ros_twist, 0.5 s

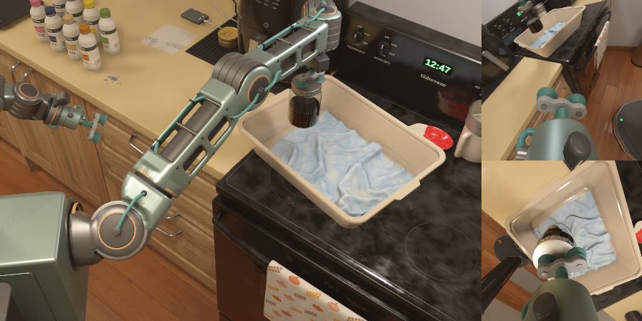R 532 -700 251, 0 0 -100, 28 -96 0, 0. L 485 -169 187, -4 -84 -54, -78 36 -51, 40. Camera -547 -385 1127, 68 -9 -73, -12 -99 0

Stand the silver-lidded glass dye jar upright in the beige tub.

right_twist: {linear: {x: 0.005, y: 0.003, z: -0.136}, angular: {x: -0.01, y: -0.01, z: 0.01}}
right_gripper: {position: 0.000}
left_twist: {linear: {x: 0.015, y: -0.035, z: -0.048}, angular: {x: -0.38, y: 0.21, z: 0.33}}
left_gripper: {position: 0.040}
